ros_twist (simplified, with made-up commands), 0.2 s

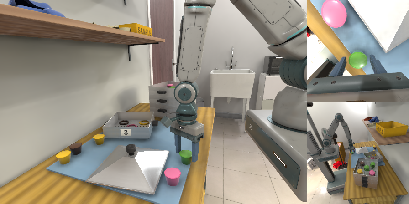R 396 8 43, -1 -1 -100, 77 -64 0, 63. Camera 402 543 382, 18 -95 -27, -98 -18 -4

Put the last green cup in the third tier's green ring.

twist: {linear: {x: 0.000, y: 0.000, z: -0.018}, angular: {x: 0.00, y: 0.00, z: 0.00}}
gripper: {position: 0.063}
